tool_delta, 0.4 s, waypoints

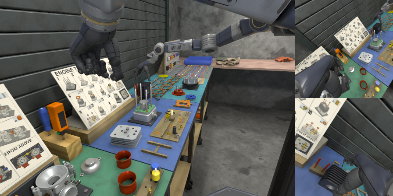R -46 305 1135, -5 100 0, -89 -4 45, 92, tips 15 -7 125, 21 100 126, 4 100 125, -12 100 122, -28 100 105. L -89 101 365, 12 98 13, 72 0 -70, 8, tips 17 -31 106, 18 -63 107, 7 -44 74, -10 -40 66, -22 -39 59. Base. Camera 457, -1 37 93, 100 4 0

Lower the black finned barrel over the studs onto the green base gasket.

R493503512499498500501t500500500i500500500m500500500r500500500l500500500 L500500500500500500499t500500500i500501500m500500499r500500500l500500499 B500500500
